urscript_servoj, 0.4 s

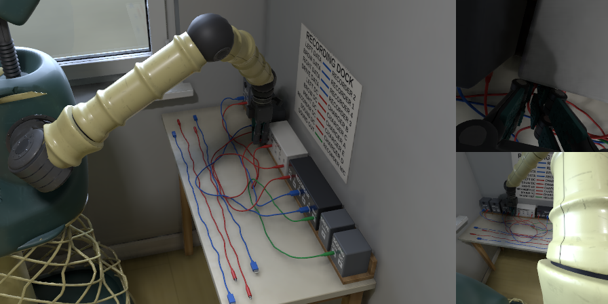R joints 124 6 33 91 -41 -49 53, 787 -1 823, -2 0 -100, -13 -99 0, 8. Torso joints 534. Base. Camera 76 -1419 1904, 31 75 -59, 92 -38 0
servoj([2.1722, 0.1095, 0.5780, 1.5813, -0.7162, -0.8596, 0.9330])
rq_move(236)
set_torso([0.534])
set_base([0.000, 0.000, 0.0000])

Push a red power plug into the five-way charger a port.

servoj([2.1853, 0.1059, 0.5696, 1.5999, -0.7263, -0.8320, 0.9469])
rq_move(211)
set_base([0.000, 0.000, -0.0001])
